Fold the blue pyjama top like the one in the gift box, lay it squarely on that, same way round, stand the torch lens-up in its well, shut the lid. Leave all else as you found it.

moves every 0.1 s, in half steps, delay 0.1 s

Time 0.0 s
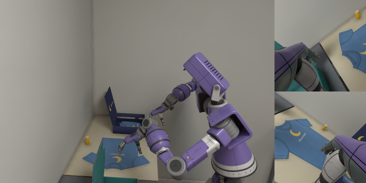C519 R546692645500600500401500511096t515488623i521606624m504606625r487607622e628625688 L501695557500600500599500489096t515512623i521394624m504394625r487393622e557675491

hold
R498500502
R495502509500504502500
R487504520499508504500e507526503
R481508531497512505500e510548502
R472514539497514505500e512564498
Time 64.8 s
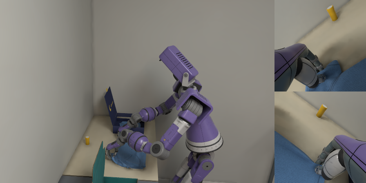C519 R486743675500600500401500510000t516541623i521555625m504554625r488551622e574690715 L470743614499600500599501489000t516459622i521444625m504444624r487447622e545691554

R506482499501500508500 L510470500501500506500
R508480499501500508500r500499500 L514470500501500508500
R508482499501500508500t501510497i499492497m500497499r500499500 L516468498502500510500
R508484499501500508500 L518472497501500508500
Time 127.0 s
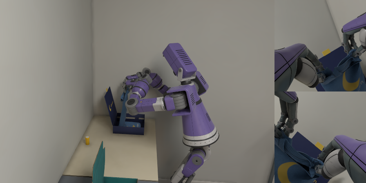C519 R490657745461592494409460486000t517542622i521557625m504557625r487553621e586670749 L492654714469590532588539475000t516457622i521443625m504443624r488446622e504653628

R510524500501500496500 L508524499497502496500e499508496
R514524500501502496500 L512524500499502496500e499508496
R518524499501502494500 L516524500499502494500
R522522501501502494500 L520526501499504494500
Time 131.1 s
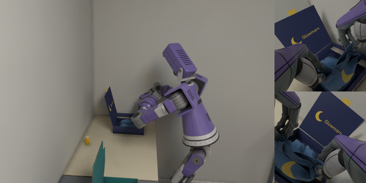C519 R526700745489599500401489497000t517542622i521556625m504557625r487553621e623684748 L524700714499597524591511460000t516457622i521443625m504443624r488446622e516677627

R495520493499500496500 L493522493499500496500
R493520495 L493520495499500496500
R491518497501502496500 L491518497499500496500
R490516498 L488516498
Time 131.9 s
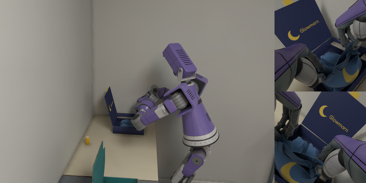C519 R521707743494600500400494498000t517542622i521556625m504557625r487553621e617686746 L519707713504598522591506460000t516457622i521443625m504443624r488446622e515678622

R470508501501500496500 L470510501499500496500
R468508501501500496500 L470510501497500496500
R468508501499500496500 L468510503497500494500
R468510503499500496500 L468510503
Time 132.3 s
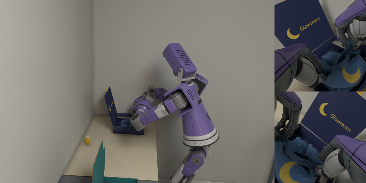C519 R515709744498600500400498497000t517542622i521556625m504557625r487553621e610686745 L513709713507598520592502460000t516457622i521443625m504443624r488446622e514677621

R470512503501500496500 L470510503499500496500
R472512502501500496500 L472512500499500496500
R472514502499500494500 L472516500501500494500
R470516501499502494500 L470518501501498494500
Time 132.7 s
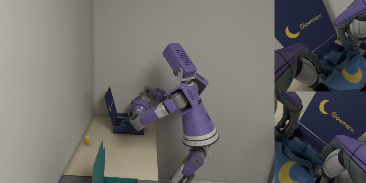C519 R509711744502600500400501497000t517542622i521556625m504557625r487553621e603685744 L507711713510597520592499460000t516457622i521443625m504443624r488446622e513677619

R470518501501502494500 L470518501501496494500
R470518503501500496500 L470518503501496494500
R470520503501500494500 L468520503501496494500
R468520503501502494500 L468520503503496493500
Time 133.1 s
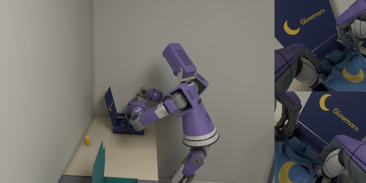C519 R503715745506600500400506498000t517542622i521556625m505557625r487553621e595685742 L501715714514597521592494462000t516457622i521443625m504443624r488446622e513677619

R468522503501502494500 L470522501503494491500
R470522501501502496500 L470522501503494491500e498496498
R472520500499502496500 L472520502503494493500
R472518502499502496500 L472518502501494496500
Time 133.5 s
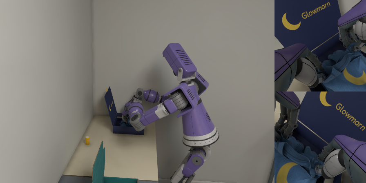C519 R497720745510599500401510499000t517542622i521556625m505557625r487553621e588683739 L495720714519595523593490466000t516457622i521443625m504443624r488446622e513677618

R474518502501500494500 L476520502501494494500
R478516503501500496500 L478516501503496493500
R480516501501502496500 L480516499503496495500
R484514502 L482512501502496498500
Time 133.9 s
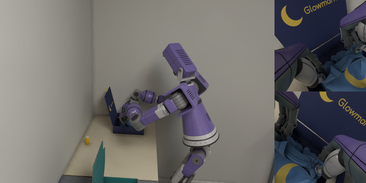C519 R492723746514599500401514500000t517542622i521556625m505557625r487553621e582681737 L490723714522594525594486469000t516457622i521443625m504443624r488446622e514677619

R488510500500500498500 L488510502502496498500
hold
L498502498
R498500500
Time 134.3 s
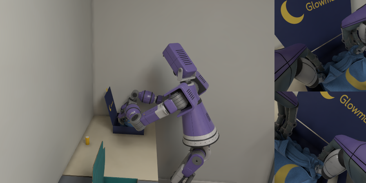C519 R490725746515599500401515500000t517542622i521556625m505557625r487553621e580680736 L489725715523594526594485470000t516457622i521443625m504443624r488446622e514677620

hold
hold
R498504500 L498504500500500498500
R496508499500500498500 L494510501
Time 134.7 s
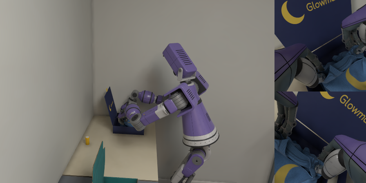C519 R490725746515599500401515500000t517542622i521556625m505557625r487553621e579680736 L488725715523594526594485470000t516457622i521443625m504443624r488446622e514677620

R492512499 L490514500498500498500
R488516500501500496500 L490516500498500498500
R488520500 L488518498499500496500
R486520500499500496500 L488520498499500496500
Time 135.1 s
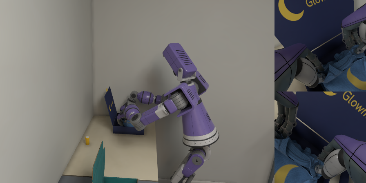C519 R488728746517598500402517500000t517542622i521556625m505557625r487553621e576679734 L486728714525594525594483470000t516457622i521443625m504443624r488446622e514677621

R486520500499500496500 L486520498499500496500
R486520500501500496500 L486520500499500496500
R488520498501500496500 L486520500499500496500
R488518500 L488518498
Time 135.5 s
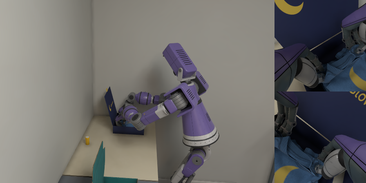C519 R485732746521598500402521500000t517542622i521556625m505557625r487553621e571677732 L483732714528593524593480471000t516457622i521443625m504443624r488446622e515678622

R490514500500500498500 L490514498500500498500
R492510501 L494512499
R496506501
hold
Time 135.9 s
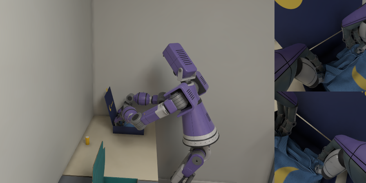C519 R484735746522598500402522500000t517542622i521556625m505557625r487553621e568675730 L482735714529593524593479471000t516457622i521443625m504443624r488446622e515678623

L500500500
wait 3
L500500500498500498500m500502500
hold
L500500500500500500500
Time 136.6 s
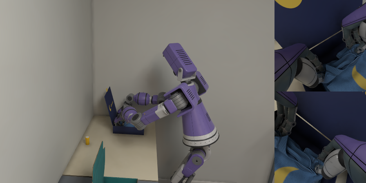C519 R484734746521598500402521500000t517542622i521556625m505557625r487553621e568675730 L482735714529593524593478471000t516457622i521443625m504444624r488446622e515677624

Lt500495498
Lt501494498
hold
Lt500498500i500504500m500500499
Lt500501500i500502500m500499500r500501500
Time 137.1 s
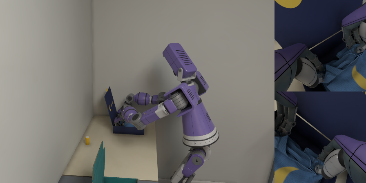C519 R484735746521598500402521500000t517542622i521556625m505557625r487553621e568675730 L482735714529593524593478471000t516457622i521443625m504444624r488446622e515678623

Lt500499500i500503499
Lm500501501
Lm500501500r500501500
R500504500 L500502500
R500506500 L500504500
R500506500t500506498i499495498m500498499r500501500 L500506500t500499500i499502500r500499500
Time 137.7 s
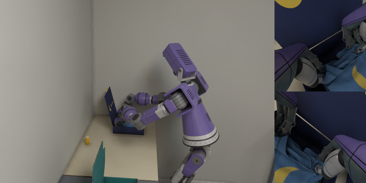C519 R484735746521598500402521500000t517542622i521556625m505557625r487553621e568675730 L482735714529593524593478471000t516459623i521444625m504444625r488448622e515678623

R500506500t499500500i499498499m500500499r500503500 L500506500t499503500i499500500m500499500r500496500
Rt498492501i500503500m500503500r500507500 L500506500t499508501i500496500m500495500r500491501
R498504500t498491502i500504501m500504501r500507500 L498504500t499508501m500495501r500491500
Rt499490502i500505501 Lt500507501
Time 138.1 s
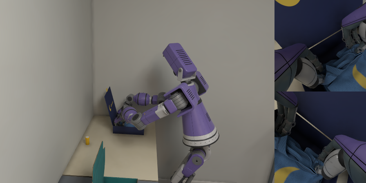C519 R484736746521598500402521500005t516539623i521558624m504559625r487558621e568675730 L482736714529593524593478471007t515463624i521442625m504441624r488442622e515678624

Rt499492501i500505501 Lt500506501i500498501m500498501r500496499
Rt499492501i501507501m499503500r500503500 L498500500t500506501i500497501m500497500r500497500
R498502500t499495501i501506501r500501500 L496500501i500499500m500499500r500499500
R496502501t500493501i501509501m499506500r500504500 L496500501t499506500i500496500m500496500r500498500
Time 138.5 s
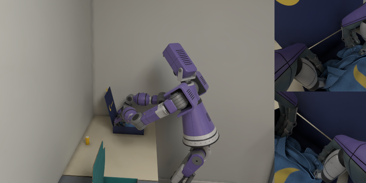C519 R484736746521598500402521500016t515530624i521560625m504561625r487562621e568675730 L482736714529593524593478471016t515469625i521438626m504438625r488437621e515678624

R494500501t500496500i500507501m500502500r500502500 L496500501t499503500i500499500m500499500r500500501
R494500501t500494499i500510500m500504500r500505500 L494500501t499506500i500495500m500495500r500496500
R496502501i500507500 Lm500497500
R496502501i500506500 L496498501t500504499i500497500
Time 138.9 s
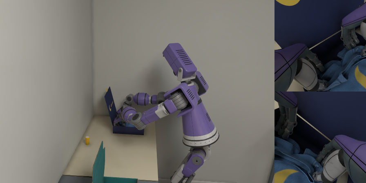C519 R483736746521598500402521500029t515524624i521569625m504566625r487566621e566674729 L481736714529593524593478471026t515475625i521434625m504434625r488434622e515678624

R498500500t500497500i500505500
R498496500t500506500i499498500m501498500r500496500 L496496501t500500499
R498496500t501513498i499492499m501496499 L496496501t500498500i500502500m500501500r500502500
R496494501t501516497i500490499m500496499 L494492499t501491499i500505499m500502499r500506500
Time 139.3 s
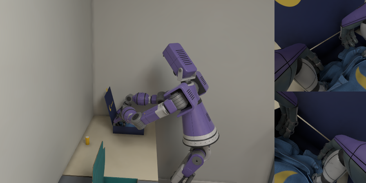C519 R482736746521598500402521500033t515523624i521574625m504567625r487567621e566673729 L480736714529593524593478471030t515478624i521433625m504433625r488433621e515677624

R494492499t501512497i500492499m500496499r500498500 L494490499t501490499m500502499
R492486501r500498500 L492486499t500495500
R492482501t499500501i500499500r500497500 L492484501t499503501i500496501m500497501r500495500
R492480501t499496502i500501501r500497500 L492480499500500502500m500496501
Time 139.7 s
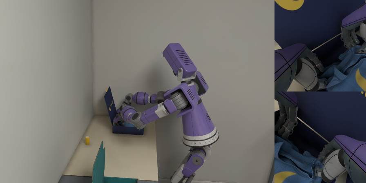C519 R481733746521598500402521500008t516539621i521563624m504562624r487563621e565672729 L479733714529593524593478471018t516469623i521437625m504436624r488438621e514676624

R492480501500500502500t499495502m500499501r500497500 L492478499m500495502
R490476503 L492478499500500502500m500498501e489486496
R492476503t499491501i500504500m500506501r500508500 L492476501
R494476501t500492501r500508500 L494474499
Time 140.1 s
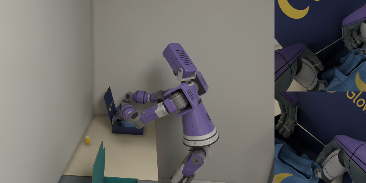C519 R479728746520598500402520500014t515534623i521564625m504561625r487560621e564670729 L477729714528593524593480471026t515473624i521433626m504432626r488432621e512674624

R496478501i500503500 L496478499m500499499
R498474502500500502500r500502500 L498476498
R502474502 L500476498m500500499
R507476503 L504474497m500501500
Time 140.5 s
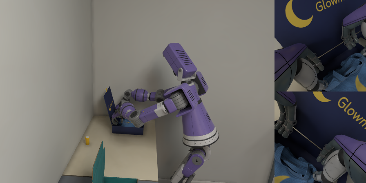C519 R479724747520598500402520500026t515527624i521567625m504567625r487567621e564669731 L477724714528593524593480471026t515474624i521433626m504432625r488432621e511672623

R506472501 L508472497
R507472503 L510472497
R509472503 L510472497
R510474502 L510472497
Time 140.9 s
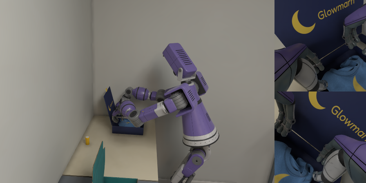C519 R480718747520598500402520500026t515527624i521567625m504567625r487568621e566669733 L478718713528593524593480471026t515474624i521433626m504433625r488432621e510671621

R510476500 L508476497
R508480501 L508480497
R506482501 L508482497
R504490501
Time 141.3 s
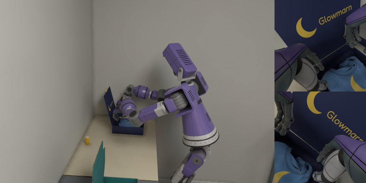C519 R482713747520598500402520500026t515527624i521567625m504567625r487568621e568670734 L480714713528593524593480471026t515474624i521433626m504433625r488432621e509670620

L502494500
hold
hold
R509504495498502500500 L501496496500500502500
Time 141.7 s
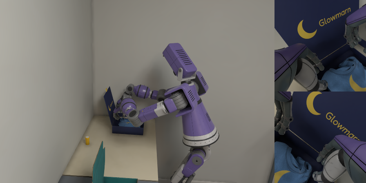C519 R482712748520598500402520500026t515527624i521567625m504567625r487568621e568670735 L480712712528593524593480471026t515474624i521433626m504433625r488432621e509670620

R519508489498504500500 L504492489t500501500i500499500m500499500r500499500
R528512486 L507488481501500504500
R532514483500504500500 L507484477501502504500
R533516481498506500500 L506482475501502504500
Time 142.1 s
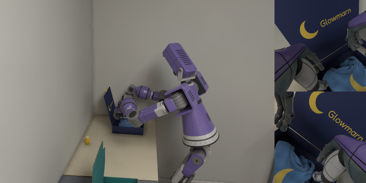C519 R486714745519598499402519502026t515527624i521567625m504567625r487568621e573675736 L481710710526593525594482471028t515474624i521432626m504432625r488432621e508670616

R535518480498508500500 L506480473501502504500i500499500r500499500e491492467
R534520483498508500500 L508480470501502504500
R530520485498506500500 L507480469501502504500t500501500m500499500
R523520488496506503500 L505480467501500504500
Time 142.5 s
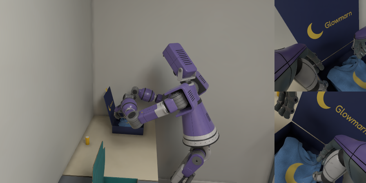C519 R492717742519598497402519507026t515527624i521567625m504567625r487568621e579680736 L482706705523594525594485469028t515475624i521431626m504432625r488431622e507669611

R515520492496506503500 L503482467501500506500
R508520497498506502500 L501486469499502506500
R502520498498506500500 L501490469499502504500t500501500i500499500m500499500r500499500
R498520500498508502500 L497494470501502504500
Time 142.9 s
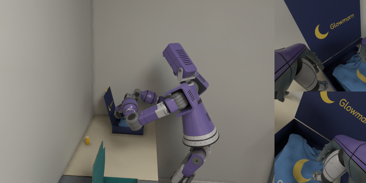C519 R496722740517598495402517511026t515527624i521567625m504567625r487568621e584684735 L483702697519595525594489469030t515475624i521431626m504431625r488431622e506669602

R498520500498508502500 L495496470501500506500t500501500i500499500m500499500r500499500
R500520500500508502500 L491496471499500506500t500501500r500499500
R498518500500506502500 L489496469499502506500t500502500i500499499m500499500r500499500
R498516500500504502500 L487496470499502506500r500499500
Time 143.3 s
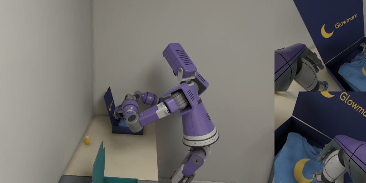C519 R495726740515599493403516516026t515527624i521567625m504567625r487568621e585686734 L481701691515596525595493468032t515476624i521430626m504430625r487429622e507668596

R498512500498502502500 L483496468499502506500i500498500m500499500r500499500
R496508501 L481496469499500506500m500499500r500499500
R494506501 L481498471499500506500t500501500m500499500r500499500
R490504502 L479498469499502506500m500499500r500499500
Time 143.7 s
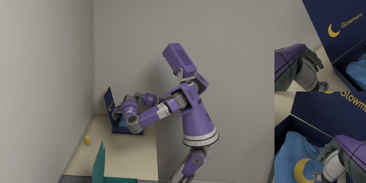C519 R495728740514599492403515518026t515527624i521567625m504567625r487568621e585686733 L478701684511596524595498467035t515478624i521428625m504428625r487428622e507667590

R488504504 L477496469499502506500t500501500i500499500m500499500r500499500e499486468
R486504504 L475496469499500508500m500499500r500499500
R484504504 L475498471499500508500t501502500m500499500r500499500
R485502506 L475498471499502506500m500499500r500499500
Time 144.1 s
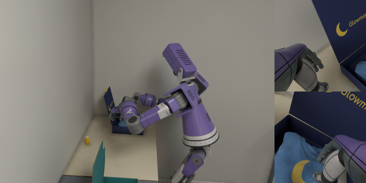C519 R492729741514599492403515518026t515527624i521567625m504567625r487568621e582685733 L473700678506597524594502467036t514479624i521427625m504427625r487427622e507665584

R487504506 L473498472499502506500i500499500m500499500r500499500
R488504504 L474498474499500506500t500501500m500499500r500499500
R488506504 L476500475499500506500i500498500m500499500r500499500
R489508506 L476500477499500506500m500499500r500499500
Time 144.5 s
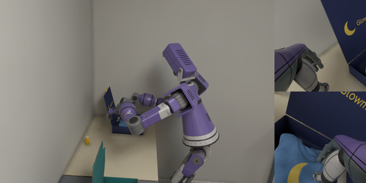C519 R490730742514599492403515517026t515527624i521567625m504567625r487568621e580684732 L467700673502597523594506466039t515480624i521426625m504426625r487426622e508664579

R491510505 L477500479499500504500t500501500m500499500r500499500
R491508505 L477500481499500504500m500499500r500499500
R490508503 L477500483t500502500m500499500r500499500
R490508503 L480500487501500504500t500501500
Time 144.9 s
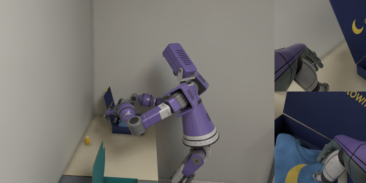C519 R488732743514599492403515518026t515527624i521567625m504567625r487568621e577683731 L462700668498598522593509466041t515481624i521425625m504425625r487425622e509663577

R490508503 L480500489501500504500t500501500i500499500m500499500r500499500
R493506505 L480502487
R493508505 L478504487498500502500t500501500r500499500
R493506505 L478504487499498504500
